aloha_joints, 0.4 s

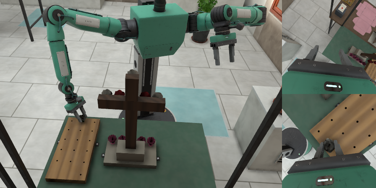R joints -23 117 -38 108 3 16 72, 385 -570 865, 33 27 -91, 64 -77 0, 34. L joints 116 29 -87 97 -94 94 72, 632 99 1303, 50 5 -87, 9 -100 0, 72. Torso joints 677. Base. Camera 1352 -564 1845, -72 26 -65, 31 95 4
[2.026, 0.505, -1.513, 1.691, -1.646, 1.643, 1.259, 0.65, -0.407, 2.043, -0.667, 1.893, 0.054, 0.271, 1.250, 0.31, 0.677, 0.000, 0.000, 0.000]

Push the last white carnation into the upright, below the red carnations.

[2.026, 0.507, -1.513, 1.693, -1.646, 1.643, 1.259, 0.65, -0.305, 2.125, -0.739, 1.960, 0.082, 0.282, 1.252, 0.24, 0.677, 0.000, 0.000, 0.000]
